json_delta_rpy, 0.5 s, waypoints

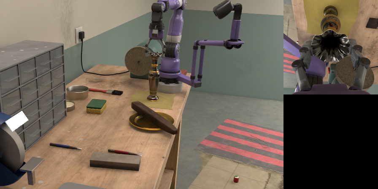R 158 93 215, 0 0 -100, 82 -58 0, 59. Camera 985 1303 555, -50 -79 -34, -85 52 4

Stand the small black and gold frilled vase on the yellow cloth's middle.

{"arm": {"position": {"x": 0.1, "y": 0.1, "z": -1.0}, "rotation": {"roll": 0.0, "pitch": 0.1, "yaw": 0.1}, "grip": 1.00}}
